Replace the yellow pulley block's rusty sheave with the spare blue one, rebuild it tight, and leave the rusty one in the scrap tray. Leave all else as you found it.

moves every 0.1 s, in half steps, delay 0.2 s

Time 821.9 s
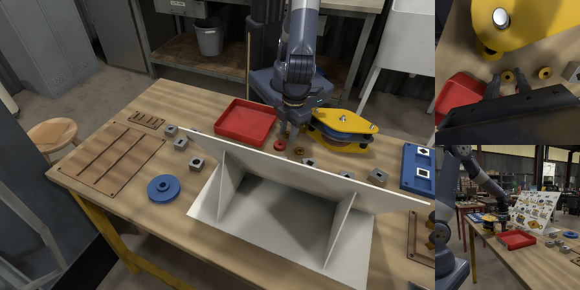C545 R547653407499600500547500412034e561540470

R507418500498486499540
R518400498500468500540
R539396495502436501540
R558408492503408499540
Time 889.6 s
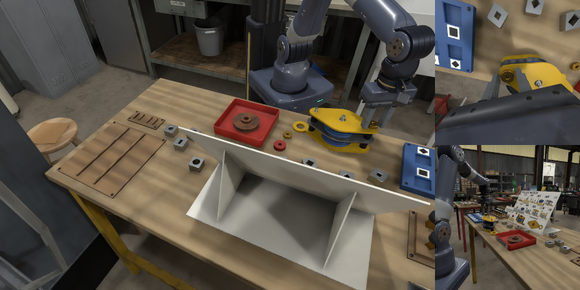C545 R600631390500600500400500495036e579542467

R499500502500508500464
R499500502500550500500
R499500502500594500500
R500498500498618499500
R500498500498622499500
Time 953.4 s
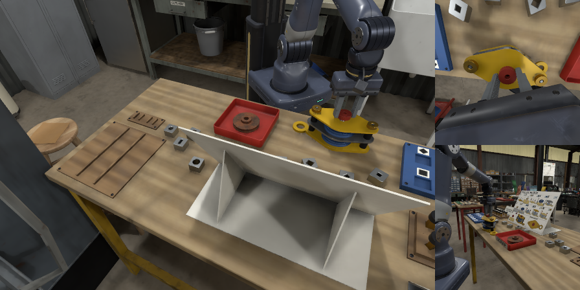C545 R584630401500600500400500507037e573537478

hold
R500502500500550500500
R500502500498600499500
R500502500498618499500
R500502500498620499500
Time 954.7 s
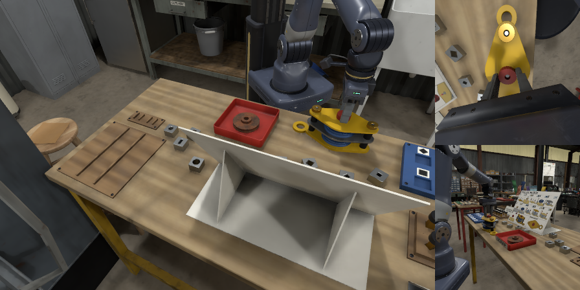C545 R584630401500600501541500591037e572537477

R500502500498622499500
R500502500498620499500
R500502500498622499500
R500502500498624499500
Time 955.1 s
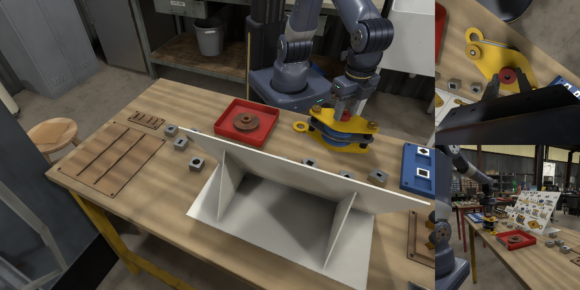C545 R584630401500600501597500524037e572537477

R500502500498620499500
R500502500498622499500
R500502500498620499500
R500500500498622499500
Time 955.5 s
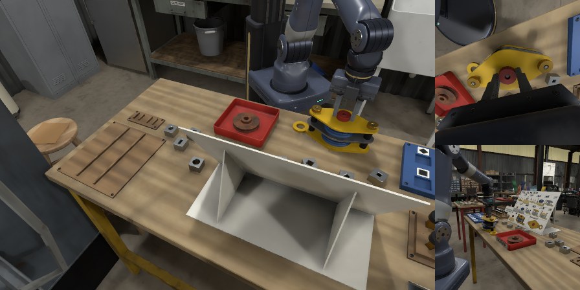C545 R584630401500600500579500439037e572537477

R500500500498622499500
R500500500498624499500
R500500500498622499500
R500500500498620499500
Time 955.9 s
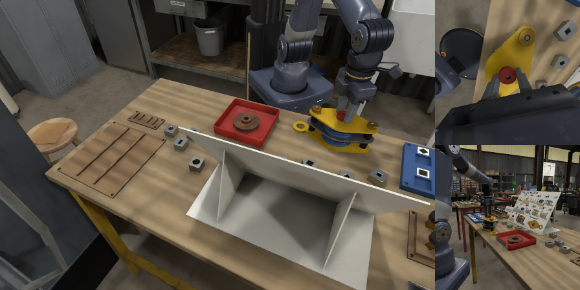C545 R584630401500600501489501401037e573537477

R500500500496620499500
R500500500497610501500
R500500500497570501500
hold
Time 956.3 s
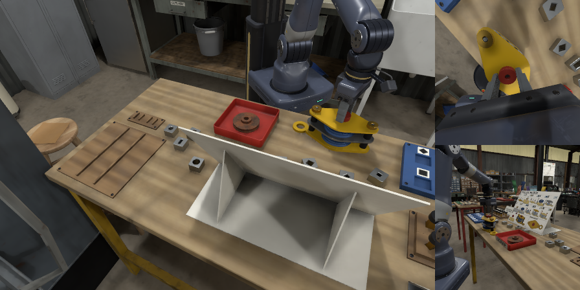C545 R584630401500600501422501438037e572537477

hold
hold
R500500500499450502514
R500498500499400502509
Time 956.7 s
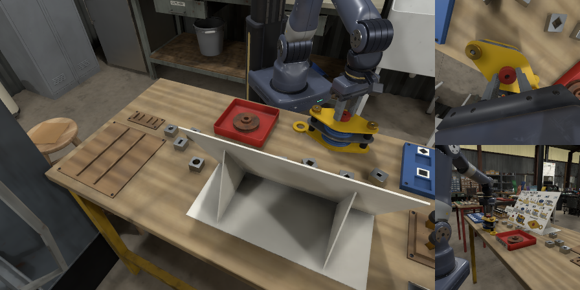C545 R584630401500600500407500464037e572537477

R499498502499382502500
R499498502500378500500
R499500502500380500500
R500500500499380502500
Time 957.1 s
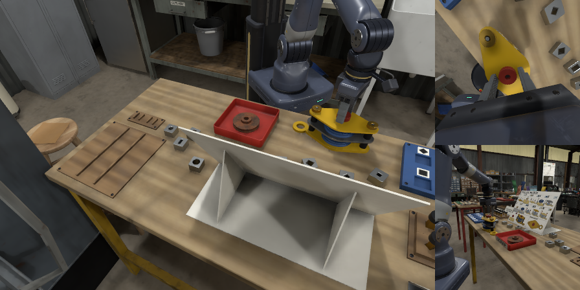C545 R584630401500600500442500419046e572537478

R500500500501380503500
R499500502502380501500
R499500502502382501500
R499498502500380500500
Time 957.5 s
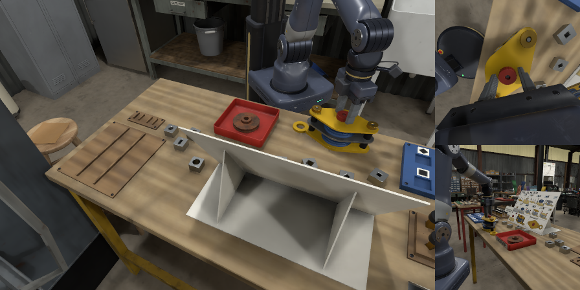C545 R584630401500600500528500404046e573537478

R500498500500378500500
R497500501500380500500
R497500501501382503500
R500498500501380503500
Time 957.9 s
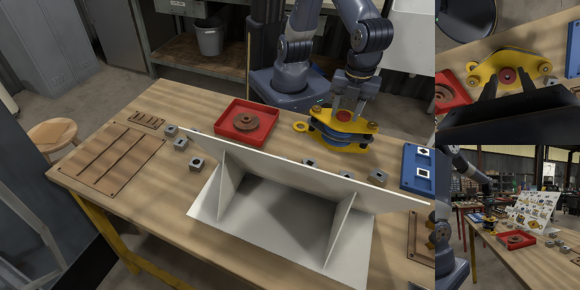C545 R584630401500600500593500462046e572537478

R500498500500378500500
R499500502500380500500
R499500502502378501500
R500500500501380503500
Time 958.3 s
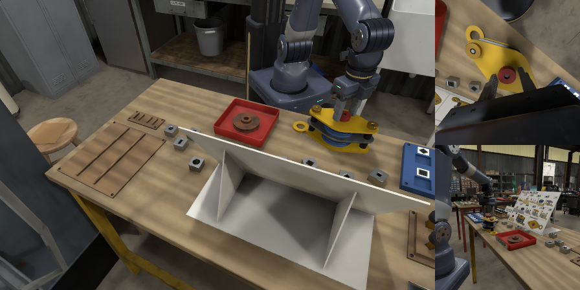C545 R584630401500600500588500548046e572537478

R500500500500382500500
R499498502500380500500
R499498502500380500500
R499500502499378502500
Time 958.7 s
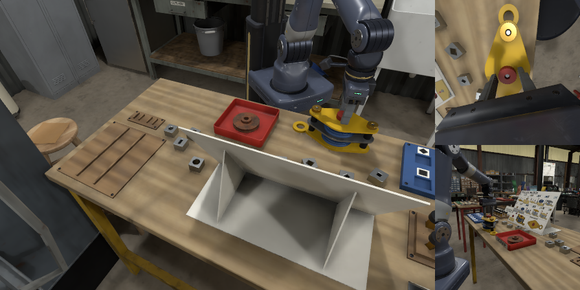C545 R584630401500600500516500599046e573537478

R500500500499380502500
R500498500501378503500
R500498500502380501500
R499500502500388500500
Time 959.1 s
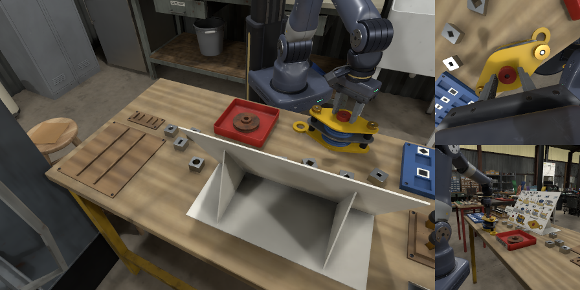C545 R584630401500600500425500566046e573537478

R497500501500430500500
R499500502500474500500
hold
hold
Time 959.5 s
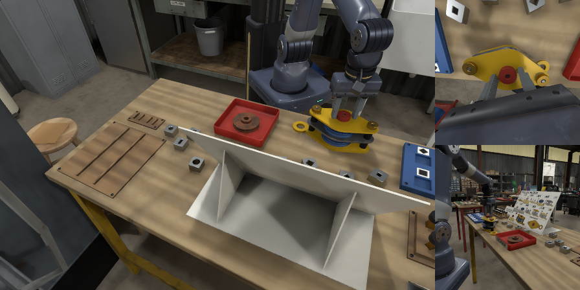C545 R584630401500600500400500509046e572537478

R500498500500550500460
R498498499500600500460
R497500501498620499460
R500500500498620499463
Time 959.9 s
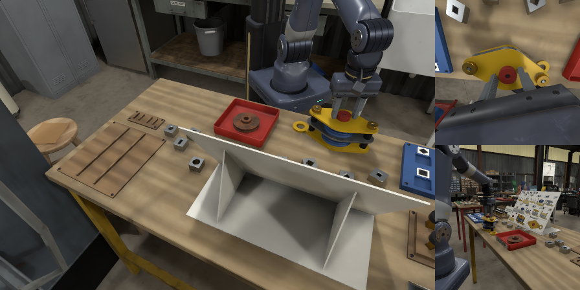C545 R584630401500600500402500520044e573537478

R500500500498620499500
R500500500499622497500
R500500500499620497500
R500500500498620499500
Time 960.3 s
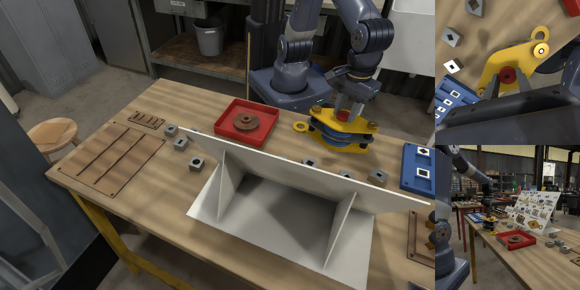C545 R584630401499600500455500589037e573537478

R500500500498620499500
R500500500498620499500
R500500500498620499500
R500500500498620499500
